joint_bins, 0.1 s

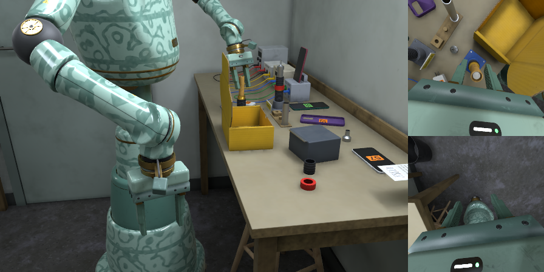R joints -15 52 -2 77 -147 77 26, 245 -559 894, 0 -2 -100, -84 -55 1, 66. L joints 35 61 -78 112 -148 54 -4, 337 246 963, 23 -26 -94, -75 -66 0, 40. Torso joints 551. Base. Camera 453 -1152 1346, -18 90 -39, 98 18 -3

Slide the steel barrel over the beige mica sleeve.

128 128 128 128 128 128 128 153 130 131 129 134 129 132 128 92 128 128 128 128
